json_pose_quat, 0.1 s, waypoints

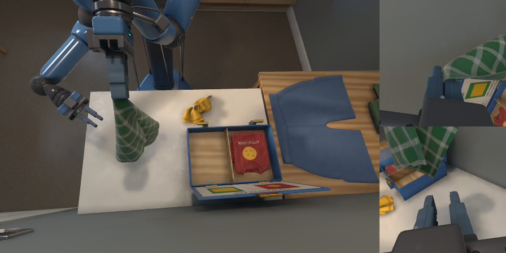R 486 -221 242, 55 80 -24, 82 -57 -1, 22. L 563 -36 601, 88 0 -47, -47 0 -88, 6. Base. Camera 751 64 947, -31 9 -95, 6 100 7
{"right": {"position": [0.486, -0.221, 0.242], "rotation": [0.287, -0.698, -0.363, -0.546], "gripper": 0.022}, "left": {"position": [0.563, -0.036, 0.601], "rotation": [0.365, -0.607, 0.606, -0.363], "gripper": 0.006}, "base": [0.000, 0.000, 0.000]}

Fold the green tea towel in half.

{"right": {"position": [0.487, -0.221, 0.243], "rotation": [0.288, -0.698, -0.363, -0.546]}, "left": {"gripper": 0.003}}
